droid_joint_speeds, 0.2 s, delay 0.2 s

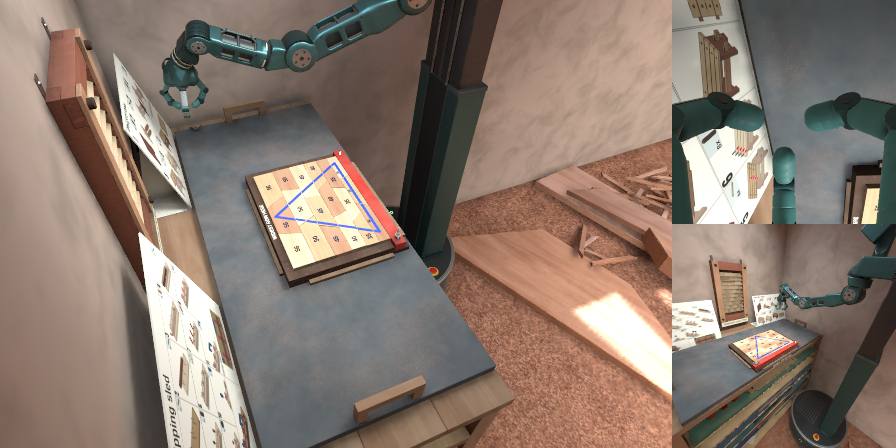R joints 6 62 51 -22 -73 -150, 722 -113 170, 7 -4 -100, -79 60 -8, 35, tips 0 -26 137, 22 13 136, -22 13 136. Torso joints 696. Base. Camera 751 1103 872, -27 -64 -72, -93 38 1

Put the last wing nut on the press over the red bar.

[0.00, -0.01, 0.03, 0.00, -0.02, -0.01, 0.76, 0.000, 0.000, 0.000, 0.000, 0.000, 0.000, 0.000, 0.000, 0.000, -0.101, 0.000, 0.000, 0.00]
